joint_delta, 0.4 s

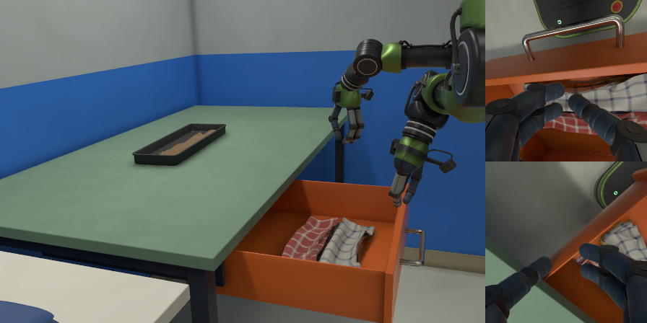R joints 0 -27 118 -30 -58 -130, 354 -266 882, 7 0 -100, -76 64 -6, 28, tips 0 -23 145, 12 22 147, -12 22 147. L joints -78 -27 109 -25 -101 -26, 183 29 824, 17 -27 -95, 33 92 -20, 4, tips 0 11 146, 12 -10 147, -12 -10 146. Torso joints 743. Base. Camera 136 1033 1204, 36 -89 -28, -93 -36 -5

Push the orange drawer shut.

R500500500500500500501t500500500i500500500m500500500 L438501474534495610499t500500500i500500500m500500500 B500500500
